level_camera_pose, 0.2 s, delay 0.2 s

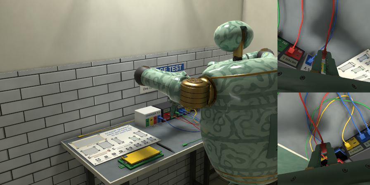R 422 482 1595, -3 97 26, -99 1 -15, 15. L 176 508 1433, -23 97 11, -43 0 -90, 11. Base. Camera 604, -1 26 97, 100 3 0
R606620649497597526401501485015 L544627608477597511457500410011 B500500500

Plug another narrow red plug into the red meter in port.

R589621650489596524410500457000 L543629623482597517431500427000
